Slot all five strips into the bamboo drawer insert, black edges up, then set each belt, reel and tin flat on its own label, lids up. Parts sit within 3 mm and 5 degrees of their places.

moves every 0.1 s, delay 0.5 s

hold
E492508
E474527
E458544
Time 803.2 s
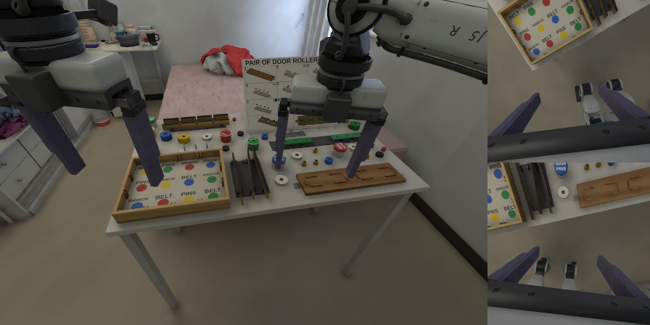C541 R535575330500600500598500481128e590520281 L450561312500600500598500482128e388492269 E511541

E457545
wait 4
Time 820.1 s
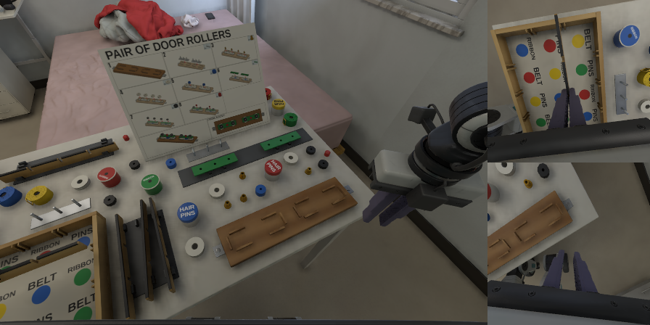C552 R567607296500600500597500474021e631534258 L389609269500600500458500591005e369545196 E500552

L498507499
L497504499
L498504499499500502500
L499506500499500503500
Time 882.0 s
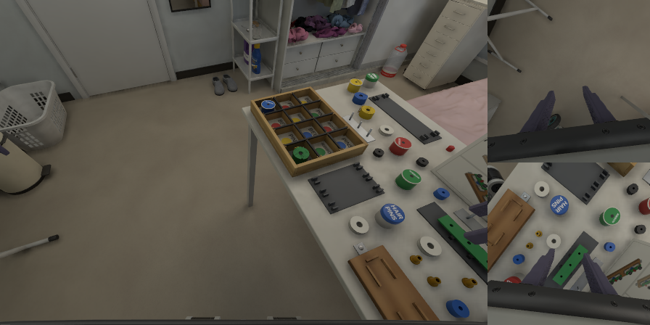C552 R615607293485598512564500577062e636533211 L343607333500600500543500590062e371532263 E500552

L500500500 B524499449
B518499462
L499500498 B509500480
R499500500 L499500498
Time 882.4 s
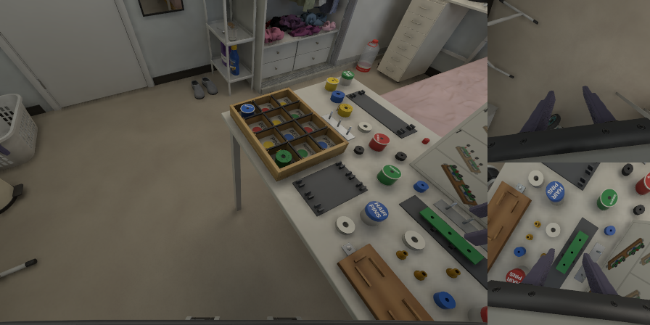C552 R616607292486598512564500577062e636533212 L343607333500600500543500590062e370532259 E500552

R499499500 L498499497
hold
hold
L500500501
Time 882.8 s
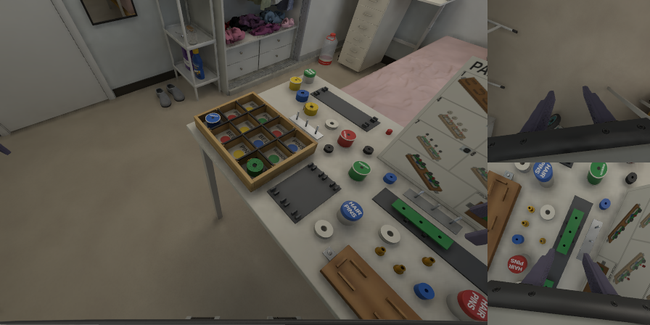C552 R616607292485598512564500577062e636533210 L343607333500600500543501590062e371532262 E500552

hold
hold
R500498500
R500490500
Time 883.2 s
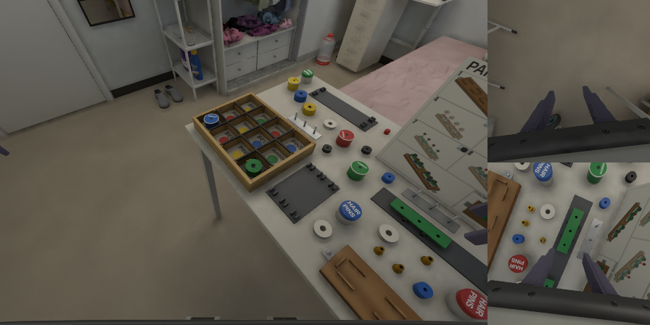C552 R616607293485598512564500577062e636533210 L343607333500600500543500590062e371532264 E500552

R500479500
R500465500
R500454500
R500448500
R499446500
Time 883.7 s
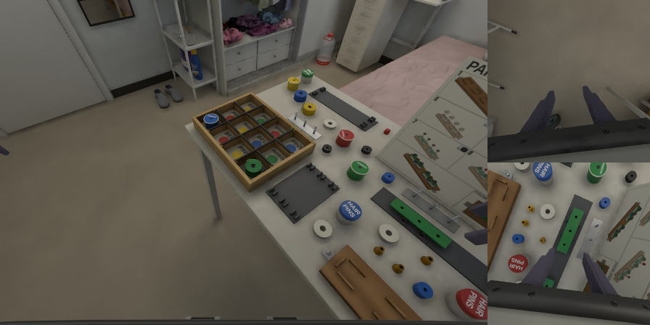C552 R616606293485598512564500577062e636533210 L343607333500600500543500590062e371532264 E500552

R499445500
R500449500
R500464500
R500480500
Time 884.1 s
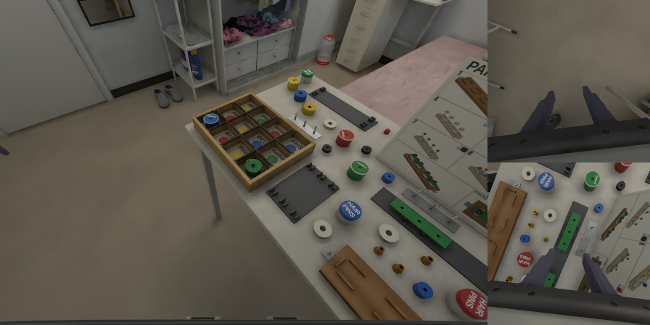C552 R616592293486598513564500577062e636533210 L343607333500600500543500590062e371532264 E500552

R501488501
R500489501
R500489500
R500489500
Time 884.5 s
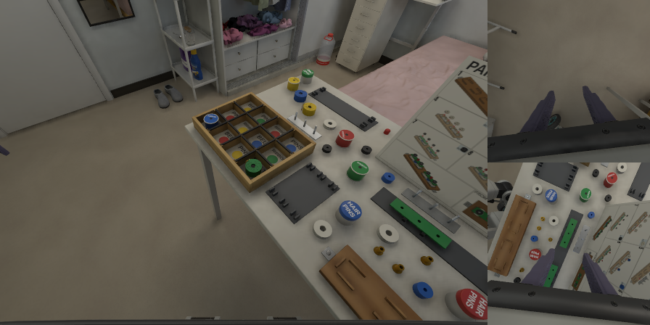C552 R616569292486598513564499577062e637533216 L343607333500600500543500590062e371532264 E500552

R501489500
R501489500
R501489500e500495504 Le501500500
R506489498500501500500
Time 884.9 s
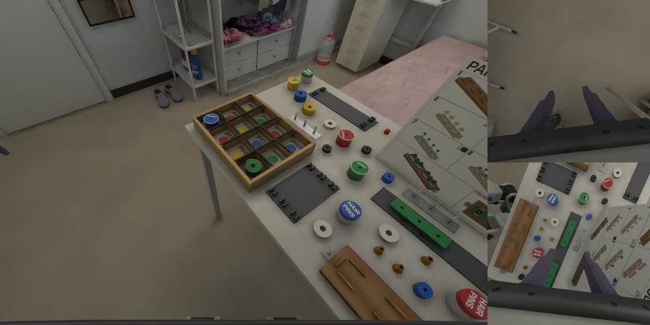C552 R616561292485598512564500577062e637533220 L343607333500600500543500590062e371532264 E500552

R520488494500503500500
R531488492500504500500e497485485
R541492489500505500500e495475475
R548497487500506500500e491468468
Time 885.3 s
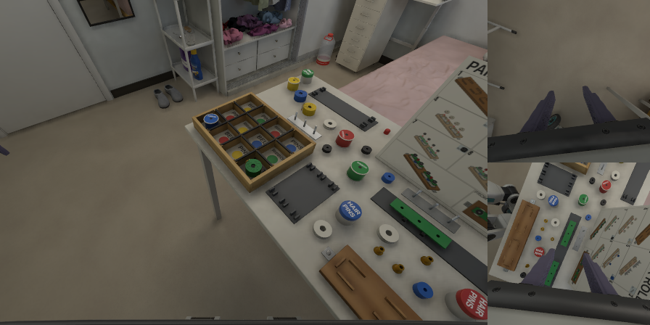C552 R616556292485598512564500577062e638533223 L343607333500600500543500590062e371532264 E500552

R552500485500507499500e489467472
R554501486500507499500e489470481
R554502486500507500500e490471491
R554502485500507499500e490473497
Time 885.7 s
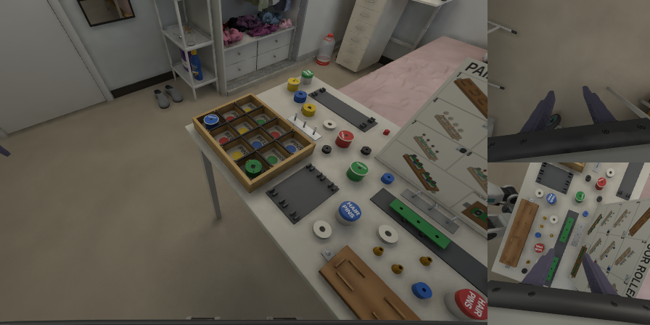C552 R624552290485598513567500575062e637529221 L343608333500600500543500590062e371533264 E500552

R554502485500507499500e493479505
R554502485500508499500e499490513
R551510486500507499500
R546521487500506499500
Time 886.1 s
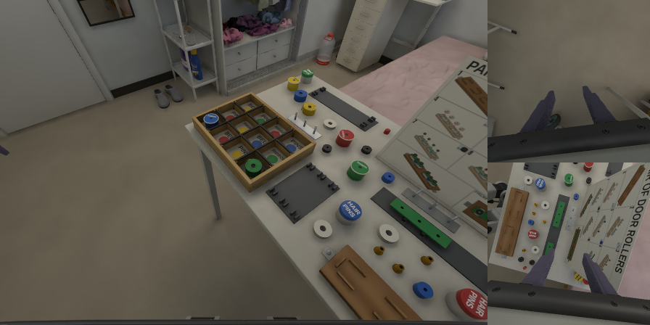C552 R646551284486598514573501568062e633515210 L343607333500600500543500590062e371533264 E500552

R532535491500505499500
R516548496
R504555500
R500556500499500500500
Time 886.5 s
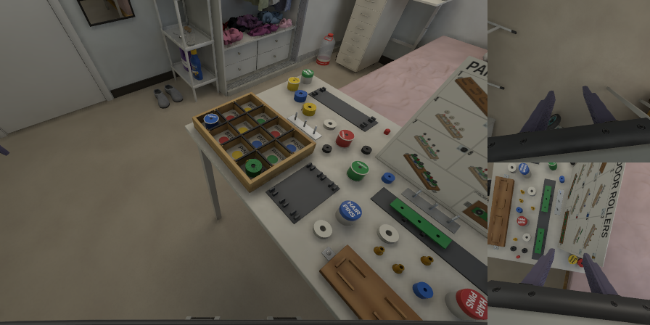C552 R669551278488598516580500560062e631507213 L343607333500600500543500590062e371533264 E500552

R500556500
R500555500
R499551500
R500546500
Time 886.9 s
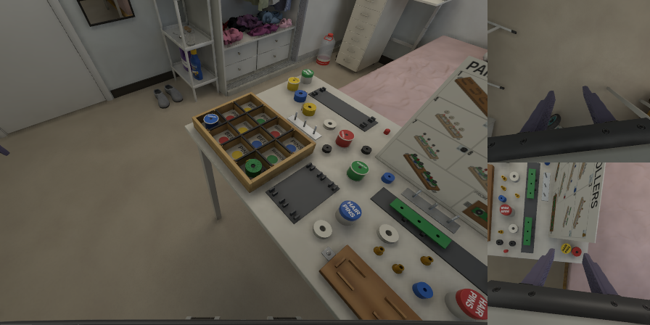C552 R683565274490598517584500554062e634513216 L343607333500600500543500590062e371533264 E500552

R500536500
R500525500
R500513499
hold
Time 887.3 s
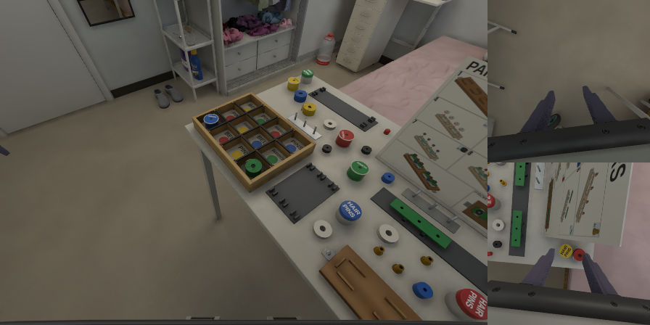C552 R683590274489598516584500554062e635518213 L343607333500600500543500590062e371533264 E500552

R500500500
hold
hold
R500505499
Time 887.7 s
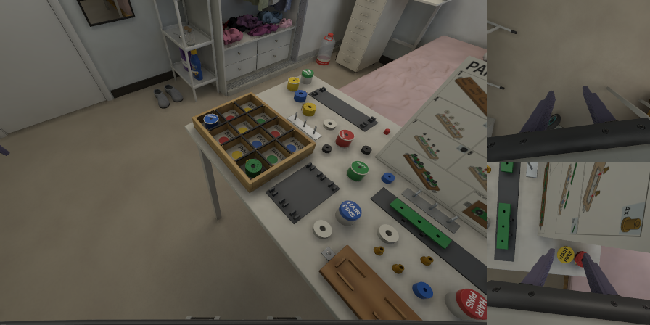C552 R683606274489598516584500554062e636522215 L343607333500600500543500590062e371533264 E500552

R500511497
R500518495
R500523495
R499521496
R500516498
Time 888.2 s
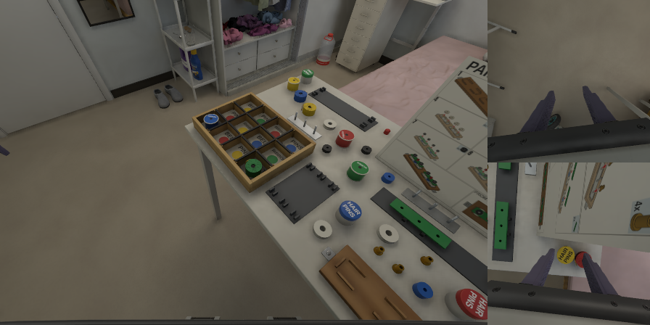C552 R683607274489598516584500554062e636522215 L343607333500600500543500590062e371533264 E500552

R500509500500499499500
hold
R500500500500500500500
hold
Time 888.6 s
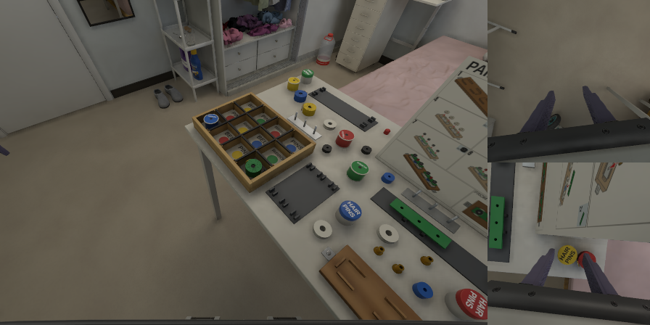C552 R683614272489598516584500554062e636523216 L343607333500600500543500590062e371533264 E500552

R500500500500500500480
hold
hold
hold
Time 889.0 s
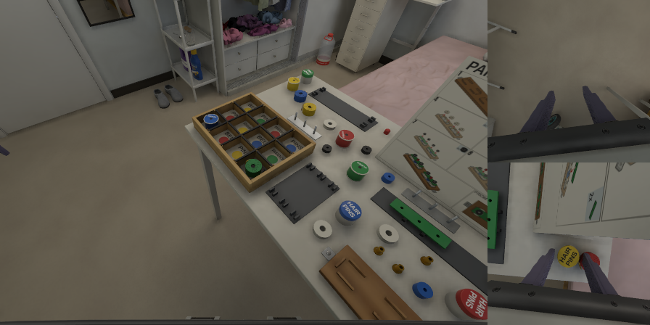C552 R683619272490598516584500555062e636524217 L343607333500600500543500590062e371533264 E500552

hold
hold
hold
R500500500500500500495e500504497
Re500507495
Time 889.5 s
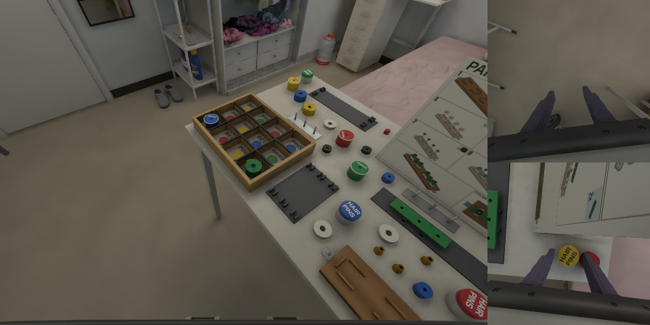C552 R683619272490598516584500555062e636524217 L343607333500600500543500590062e371533264 E500552

hold
hold
R500492500
R500482500
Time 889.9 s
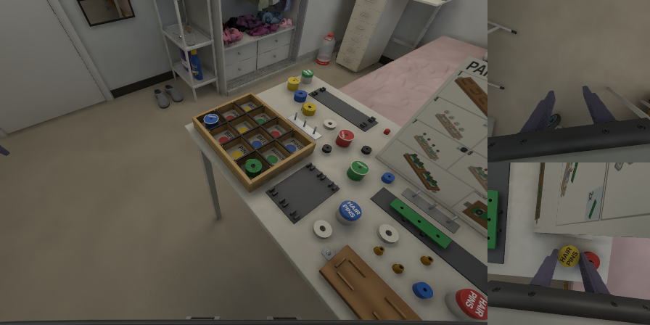C552 R683619272490598516584500555046e636524217 L343607333500600500543500590062e371533264 E500552

R500467500
R500455500e497491490
R500448500e497492491
R500446500e497491494
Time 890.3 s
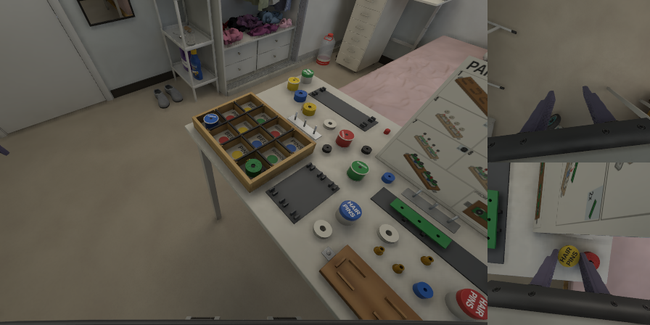C552 R683618272490598516584500555046e636526215 L343607333500600500543500590062e371533264 E500552

R500446500e497491497
R499446500e499493501
R494449503
R487453506500498501500
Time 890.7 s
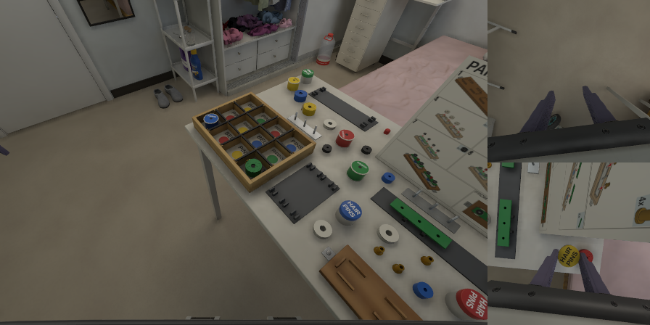C552 R683602272490598516584500555046e635522212 L343607333500600500543500590062e371533264 E500552

R473469512500496500500
R458487519500495500500
R450498522500494501500
R449501522501493501500
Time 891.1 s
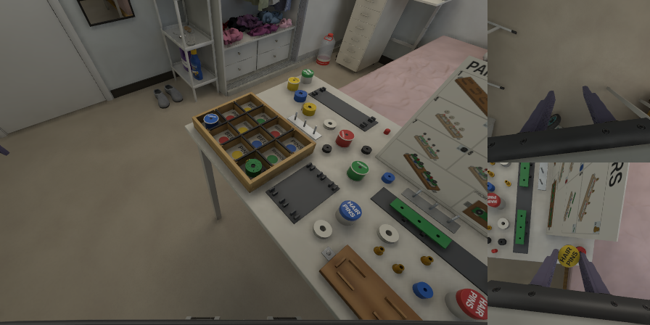C552 R683578272490598516584499555046e634519211 L343607333500600500543500590062e371533264 E500552

R449501523501493501500e499501496
R449501523501494501500e502504503
R449502523500493501500
R449501523500493501500
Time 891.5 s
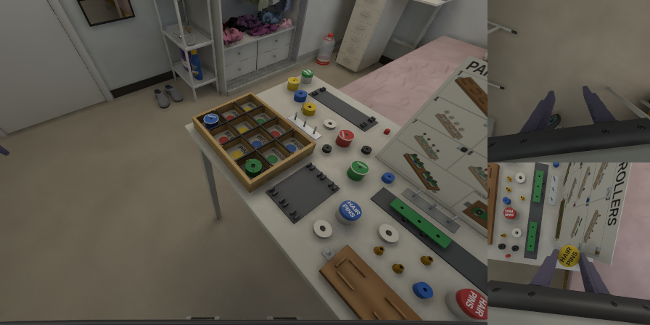C552 R669567278490598515580499559046e633515209 L343607333500600500543500590062e371533264 E500552

R449501523500494502500
R450501522500494501500
R450501522501493501500e509522526
R449501523501493501500e510536538
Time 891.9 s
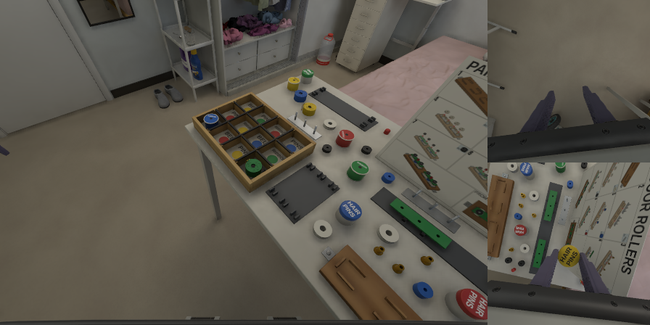C552 R647567288489598514574499567046e632514207 L343607333500600500543500590062e371533264 E500552

R449500523500493501500e507555553
R450502522500494501500e500559563
R450501523500494501500e491543561
R449499523500493500500e487520555
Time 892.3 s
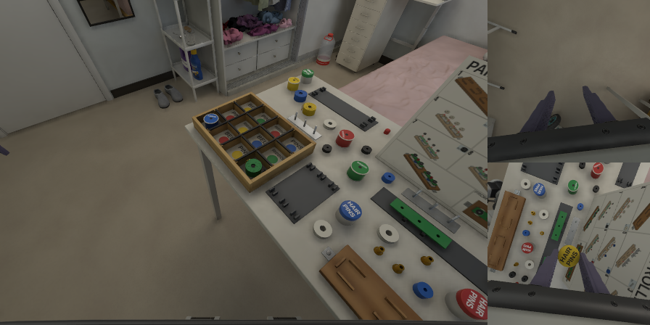C552 R625568297487598512567500574046e635517215 L343607333500600500543500590062e371533264 E500552

R449500522500493500500e486505546
R449500522500493501500e484499542
R449500522500493501500e483492539
R450501522501494501500e481487537
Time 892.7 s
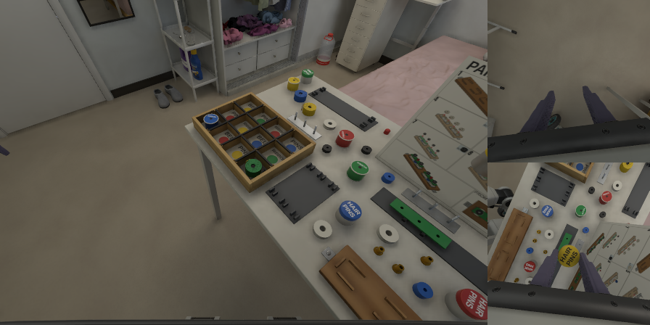C552 R603568307485598512560500580046e637538236 L343607333500600500543500590062e371533264 E500552

R450500523501494501500e480484534 Le501497500
R450499522501494501500e478481533
R450500522501494501500e475478531 Le501496501
R450501522501493501500e472479530
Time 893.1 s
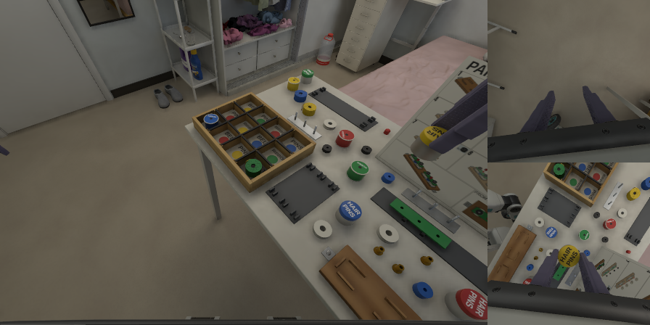C552 R580568317484598509551500586046e630543258 L343607333500600500543500590062e371533264 E500552

R450500523501493501500e468486530 Le499504500
R450500522501494501500
R450501522500494501500
R450500523500494501500
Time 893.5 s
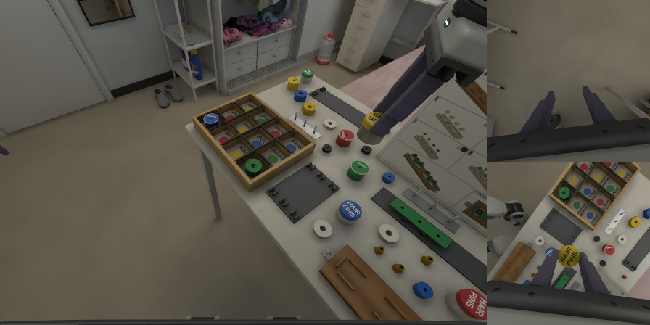C552 R558568327483598508543500590046e621536274 L343607333500600500543500590062e371532264 E500552

R450500522501494500500
R450500522501493500500
R449500522501493501500
R450502522501494501500
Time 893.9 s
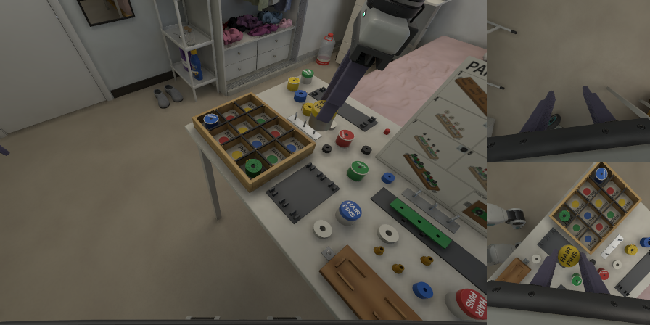C552 R537569336482598506533500594046e607529288 L343607333500600500543500590062e371532264 E500552

R455512520501495501500
R462524518501495501500
R476539512
R491550505
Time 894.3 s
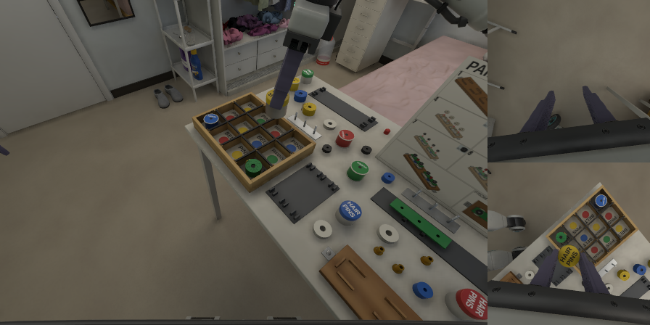C552 R515569346482598504523501597046e586527299 L343607333500600500543500590062e371532264 E500552

R499551501
R501546500
R501535500500499500500
R501524500
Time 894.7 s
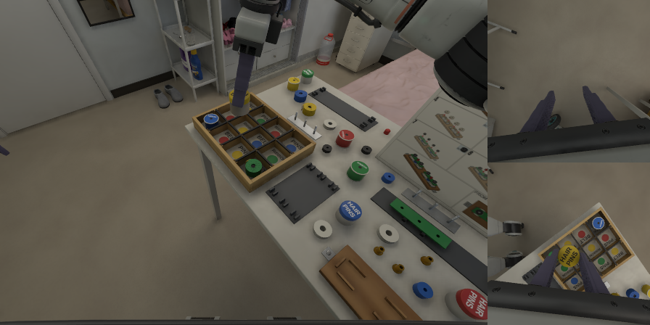C552 R496576354482598503516500599046e564527303 L343607333500600500543500590062e371532264 E500552

R500512500
R500504500
hold
hold
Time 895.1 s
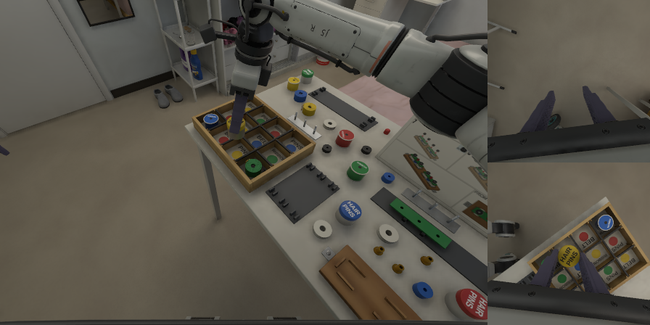C552 R495597355481598503516500599046e564538304 L343607333500600500543500590062e371532264 E500552

R501506499500501500500
R501513498500502500500
R501520499
R501522499
R500520500
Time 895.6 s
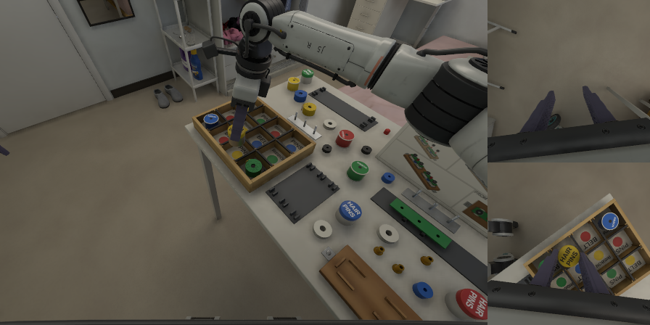C552 R495602355481598503515500599046e564541304 L343607333500600500543500590062e371532264 E500552

R500516500
R500512500
R500510499
R500506500
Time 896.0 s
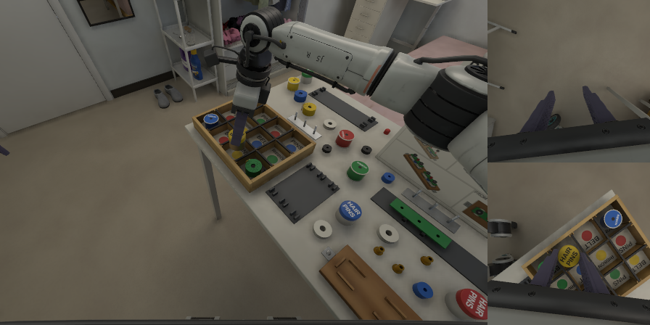C552 R495607354481598503517500599046e565544303 L343607333500600500543500590062e371532264 E500552

hold
hold
R500501500500500500510
R500501500500500500504
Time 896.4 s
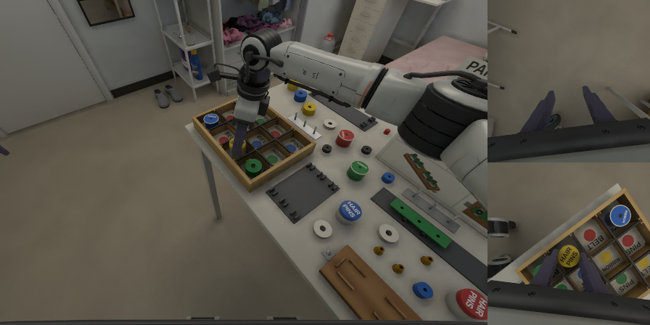C552 R496614354481598503517500599046e565547303 L343607333500600500543500590062e371532264 E500552

hold
hold
hold
hold
hold
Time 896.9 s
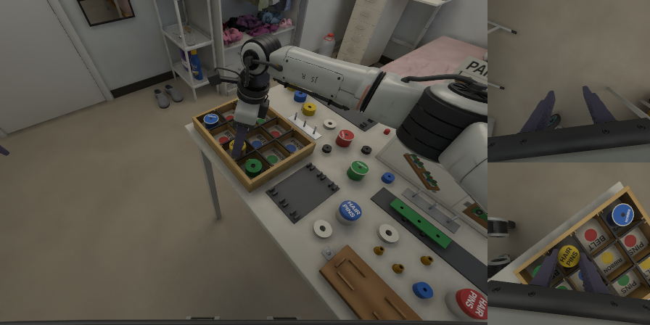C552 R496616354481598503517500599046e565548303 L343607333500600500543500590062e371532264 E500552

hold
R500489500
R502479499
R513475492500502500500
R525478484500503500512
R537486478500505499500
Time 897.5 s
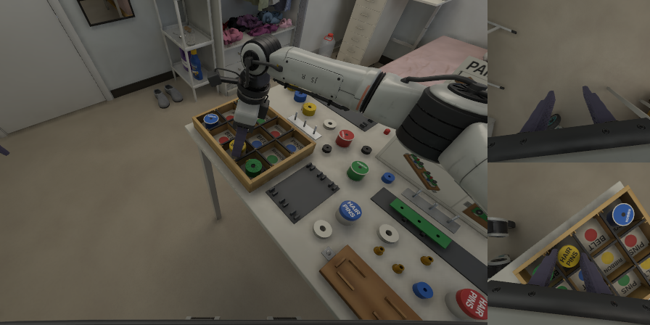C552 R496616354481598503517500599050e565548303 L343607333500600500543500590062e371532264 E500552

R544495473499506499500
R547501470499506500500
R548502469499506500500
R548501469499506499500
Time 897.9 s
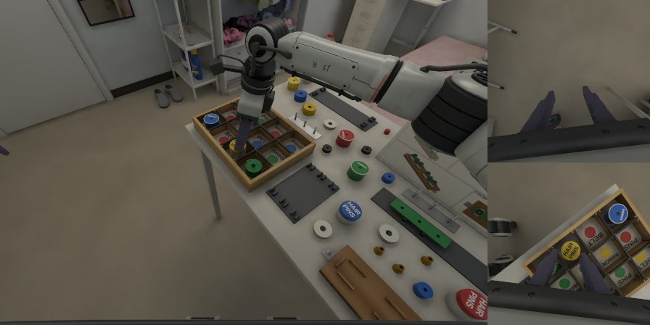C552 R499608352481598504519500598050e569545303 L343607333500600500543500590062e371532264 E500552

R547501470498505499500
R547502470498505499500
R547502470499506499500
R547501470499506500500
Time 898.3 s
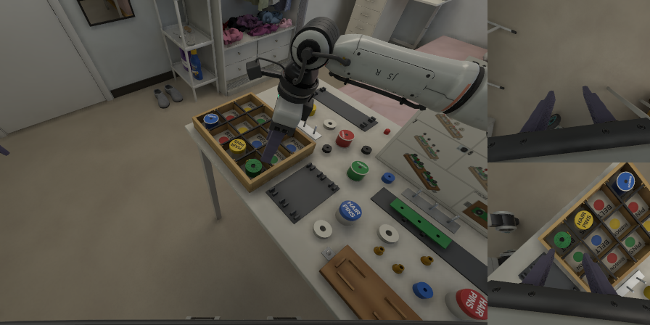C552 R518605340482598506527499596062e591544297 L343607333500600500543500590062e371532264 E500552

R548501470499506500500
R548501470499506499500
R546500470499506499500
R546501470498506499500
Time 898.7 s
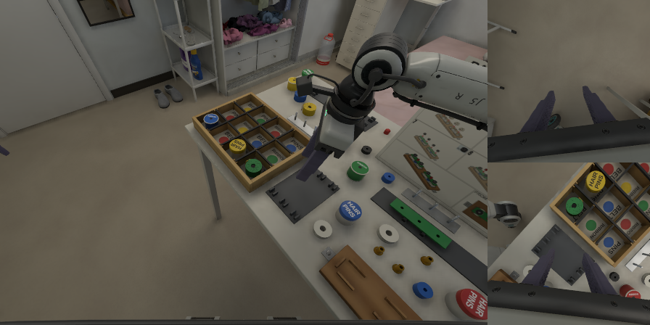C552 R539605327483598507535499594062e611545284 L343607333500600500543500590062e371532264 E500552

R547501470499506499500
R547501470499506499500
R546500470499506500500
R547500471499505500500
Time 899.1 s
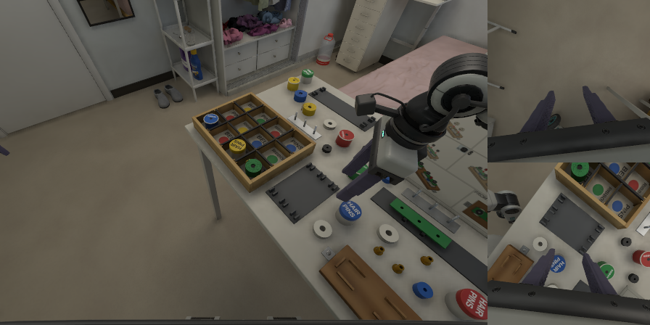C552 R559606314484598509544499590062e627543265 L343607333500600500543500590062e371532264 E500552

R547501471499506499500
R546501470499506499500
R546501470499506499500e492488448
R547500470499506499500e489491452
